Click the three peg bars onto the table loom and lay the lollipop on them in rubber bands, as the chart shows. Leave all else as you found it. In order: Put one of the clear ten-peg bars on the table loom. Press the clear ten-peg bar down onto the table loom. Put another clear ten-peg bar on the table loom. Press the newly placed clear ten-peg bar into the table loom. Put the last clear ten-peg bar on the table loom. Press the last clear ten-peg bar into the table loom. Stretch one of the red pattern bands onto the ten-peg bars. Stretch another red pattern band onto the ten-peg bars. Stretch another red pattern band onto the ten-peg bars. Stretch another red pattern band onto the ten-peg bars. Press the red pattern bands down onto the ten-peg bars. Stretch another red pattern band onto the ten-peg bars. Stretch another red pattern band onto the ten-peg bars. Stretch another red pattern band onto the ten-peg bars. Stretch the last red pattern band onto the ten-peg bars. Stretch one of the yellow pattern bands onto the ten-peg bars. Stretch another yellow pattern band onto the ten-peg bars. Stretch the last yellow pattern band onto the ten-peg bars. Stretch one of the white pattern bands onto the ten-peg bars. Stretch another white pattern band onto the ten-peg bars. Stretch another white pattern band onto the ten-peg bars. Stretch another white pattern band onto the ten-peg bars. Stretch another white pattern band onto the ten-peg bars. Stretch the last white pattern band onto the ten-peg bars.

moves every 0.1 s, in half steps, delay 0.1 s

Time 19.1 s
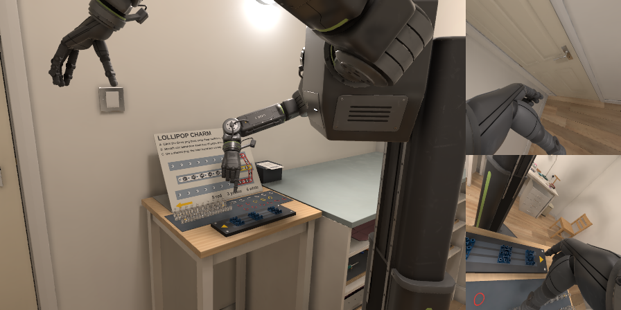C514 R502589512499600500499500400060t513489603i513588604m505536563r492534556l482533550e568519541 L429503412500600500600500492080t513510603i518411604m503411605r489410602l476412586e487451342

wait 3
R504498498
R504496496
hold
hold
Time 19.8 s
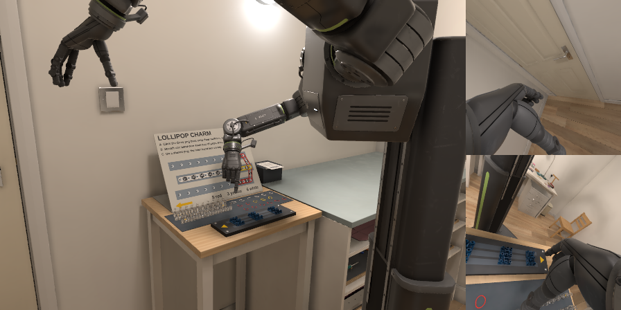C514 R503589512500600500499500400060t513489603i513588604m505536563r492534556l482533550e569519542 L429503412500600500600500492080t513510603i518411604m503411605r489410602l476412586e487451342

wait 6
R498500498500504500500t500505501i500494501
R490502500500510500500t500509500i500489495
R478508500500522500500t500512496i500488492
R466512503500532500500t500513489i500491489
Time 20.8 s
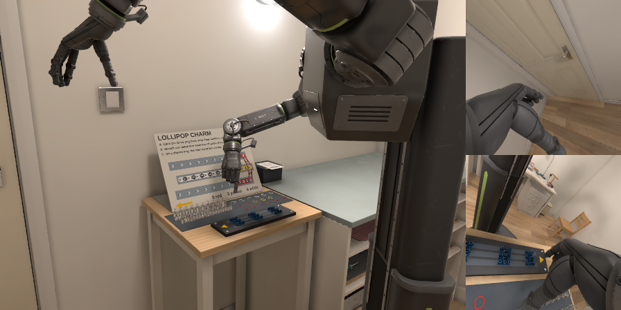C514 R502589512500600500497500400053t513494604i513581606m505536563r492534556l482533550e568519541 L429503412500600500600500492080t513510603i518411604m503411605r489410602l476412586e487451342

R456514503500542500500t500512487i500492489
R450516505500546500500t500510490i500490493
R448518505502548502500t500504498i500500499
R446518505502550502500t500503500i500499499m500500498r500500499l500500499
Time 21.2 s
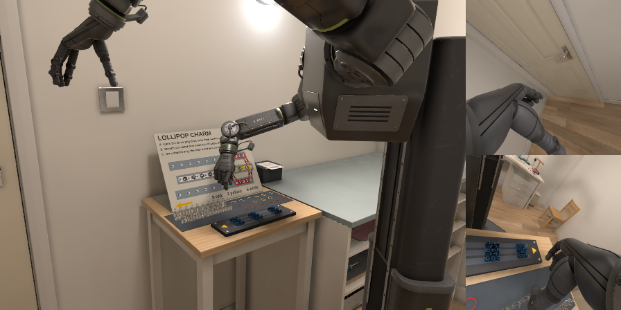C514 R496592512501600500476500403030t513509592i513568593m505536563r492534556l482533550e567523540 L429503412500600500600500492080t513510603i518411604m503411605r489410602l476412586e487451342

R446518505502550502500t500502499i500497499m500500499r501500500l501500500
R446518505500550502500i500498498m500500501r501500500
R446518505500550502500i500497499m500500501r500500501
R448518503500550502500i500499500r499500500e488534480
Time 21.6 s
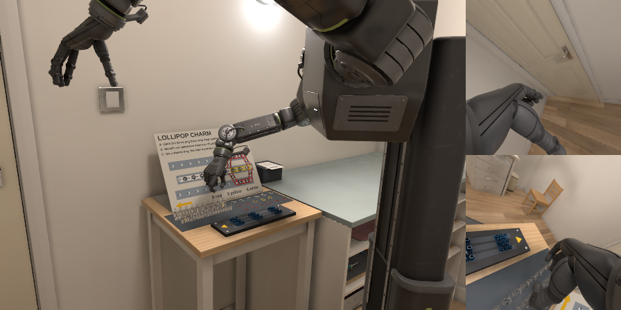C514 R486595514501600500450500414025t513513591i513565591m505536562r492534555l482533550e565527537 L429503412500600500600500492080t513510603i518411604m503411605r489410602l476412586e487451342

R450516503502548502500t500503499i500496499m500500498r499500499l500500499e486532480
R452514503502546502500t500502500i500500501m499500500r499500500l499500500
R458512503502540502500t500502500i500497500m500500499r500500499l500500499
R466510503500532502500i500500501m500500501r500500501l500500501
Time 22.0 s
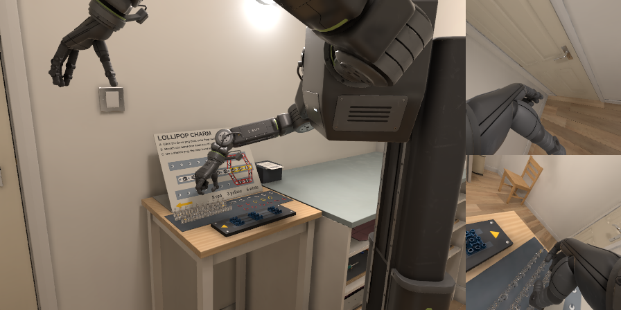C514 R478598514501600500428500431022t513515590i514563591m505537561r491534555l482533550e563532534 L429503412500600500600500492080t513510603i518411604m503411605r489410602l476412586e487451342

R478508500500522502500i500498499r501500500l501500500
R486504500500514502500t501501500i500501500
R494500500502508500500
hold
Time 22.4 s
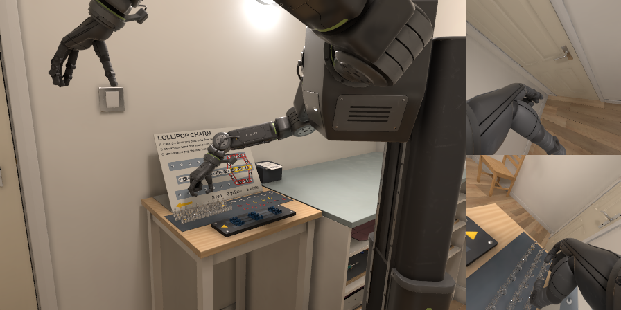C514 R473600515500600499418500442021t513516590i514562591m505536562r492534555l482533550e561535532 L429503412500600500600500492080t513510603i518411604m503411605r489410602l476412586e487451342

R500498498
Rr499500500
hold
hold
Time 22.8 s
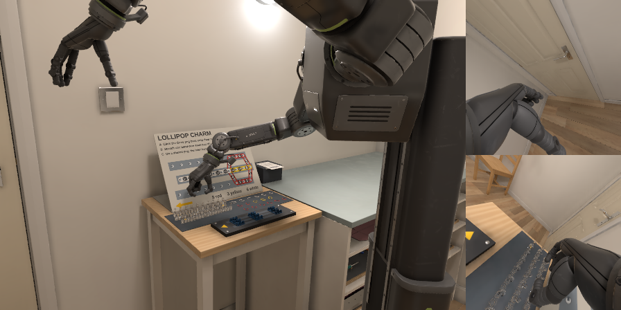C514 R472600515500600500417500444021t514516590i514563592m505536562r492534555l483533550e561535532 L429503412500600500600500492080t513510603i518411604m503411605r489410602l476412586e487451342

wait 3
R504508500
R506520502
R508536504
R508544506500502502500
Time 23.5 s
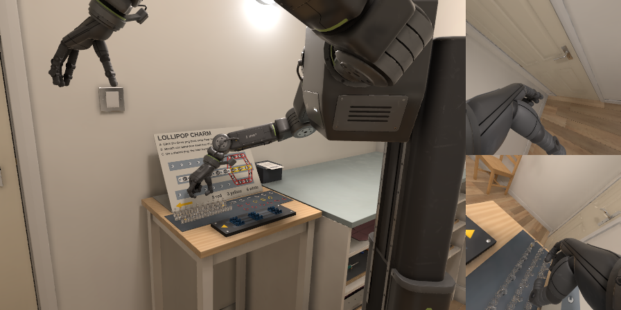C514 R472602515500600500417500444021t514516590i514563592m505536562r491534555l482533550e561536532 L429503412500600500600500492080t513510603i518411604m503411605r489410602l476412586e487451342

R506542504
R504534500
R502526498500500500500
R502520498
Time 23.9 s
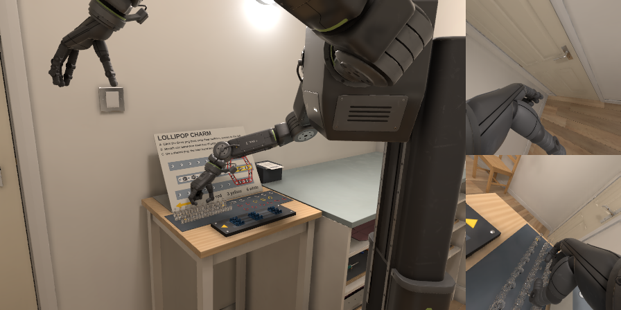C514 R473609516500600500417500444021t514516590i514563592m505536562r491534555l482533550e561539529 L429503412500600500600500492080t513510603i518411604m503411605r489410602l476412586e487451342

hold
hold
R502500498
hold
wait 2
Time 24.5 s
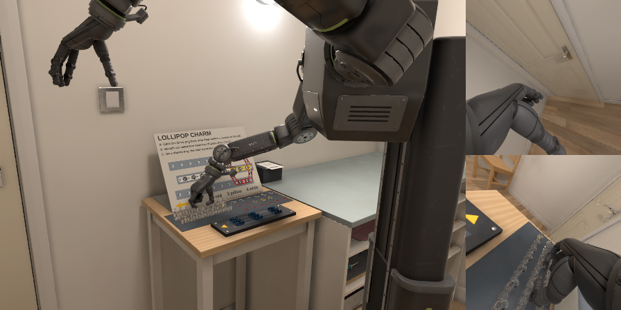C514 R473611516500600500417500444021t514516590i514563591m505536562r491534555l482533550e560540528 L429503412500600500600500492080t513510603i518411604m503411605r489410602l476412586e487451342

R502502498
R502504498
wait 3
Rt500502500i500498500
Rt500505500i500495500
R502502498
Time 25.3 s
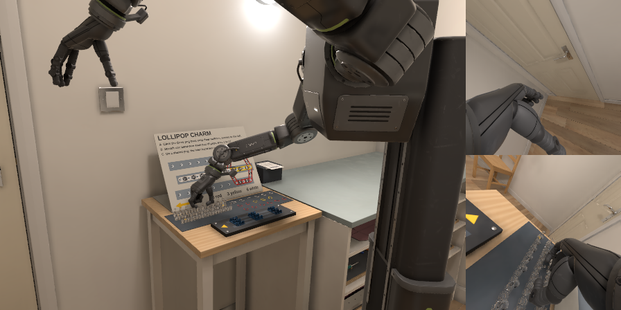C514 R473611516500600500417500444020t514517590i514562591m505536562r491534555l482533550e560541528 L429503412500600500600500492080t513510603i518411604m503411605r489410602l476412586e487451342

Ri500496501
Rt500499501i501496501
Rt500497500i501495500
Rt499500500i501498499
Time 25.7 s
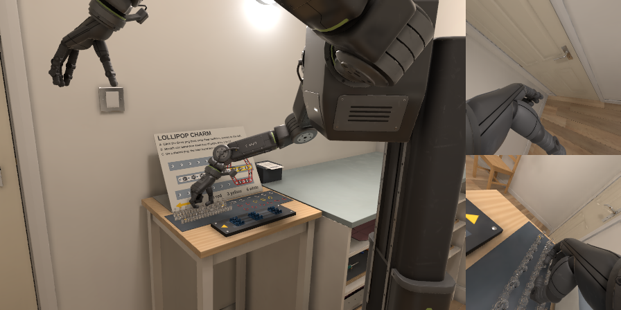C514 R473612516500600500417500444015t514519590i514557592m505536562r491534555l482533550e560541528 L429503412500600500600500492080t513510603i518411604m503411605r489410602l476412586e487451342

Rt500504499i500497498m500500497r500500498l500500498
hold
Rt500505499i500496499r500500497
Rm500500497l501500498
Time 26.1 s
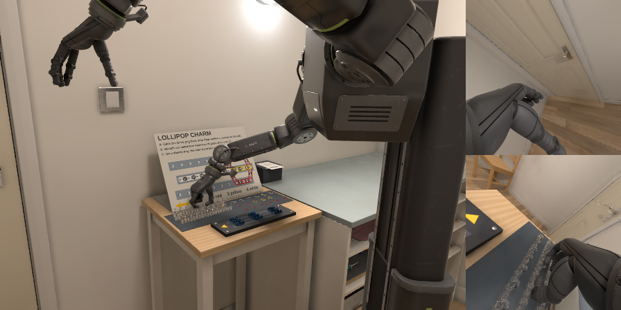C514 R473612516500600500417500444014t514520590i514557591m505537560r491533554l482533548e560541528 L429503412500600500600500492080t513510603i518411604m503411605r489410602l476412586e487451342

Rr500500498
Ri501495498m500500497r500500498l501500498
R500504500
Rm500500497r500500498l500500498
R502504498
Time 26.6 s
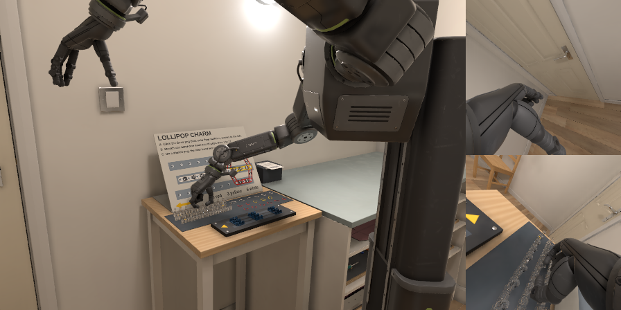C514 R473612516500600500417500444014t514520590i514557592m505537556r492533551l483533546e560541528 L429503412500600500600500492080t513510603i518411604m503411605r489410602l476412586e487451342

hold
hold
hold
R502496498
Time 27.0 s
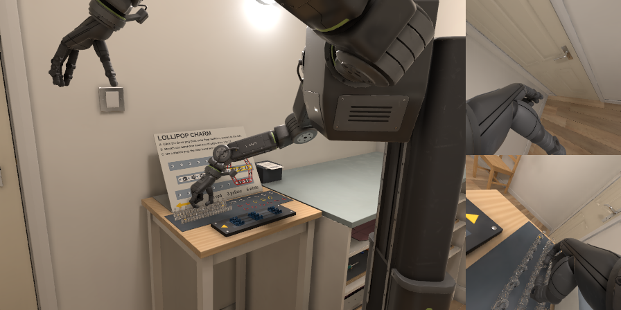C514 R473612516500600500417500444014t514521590i514558592m505537554r492533550l482533545e560541528 L429503412500600500600500492080t513510603i518411604m503411605r489410602l476412586e487451342

R502488498
R502478498
R502466498t500501500i501496499m500501500r500501499l500501500
R502450500m500500501r500502500
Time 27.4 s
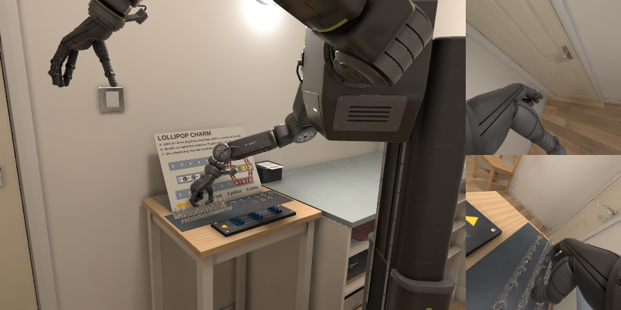C514 R473610516500600500417500444014t514521590i514557592m505537554r492533550l482533545e560540529 L429503412500600500600500492080t513510603i518411604m503411605r489410602l476412586e487451342

R502436498i500496499m500500502
R506436498r500501501l500500501
R512444494m500500502
R526460492498500498500
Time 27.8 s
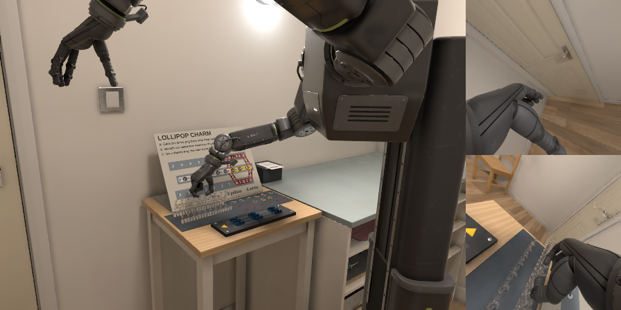C514 R473600516500600500417500444014t515520591i514557592m505537556r492535550l482534545e562535532 L429503412500600500600500492080t513510603i518411604m503411605r489410602l476412586e487451342

R544476487496500498500
R572488481494500496500
R598496476492500494500
R620498470490498492500t500503498m500500499
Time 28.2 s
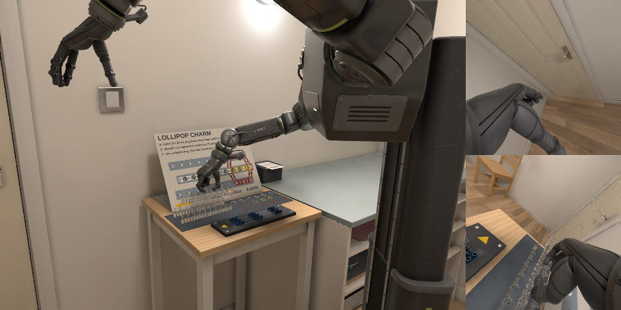C514 R481596514501600498417500445014t515520591i514557592m505537557r492535550l482534546e568530535 L429503412500600500600500492080t513510603i518411604m503411605r489410602l476412586e487451342

R629500466488498492500i501496498
R631500466488498492500t500505498i501494498m500500498r500500499l500501499e588452497
R627500466490500492500e592462485
R614500470492500492500r500501498e584470479
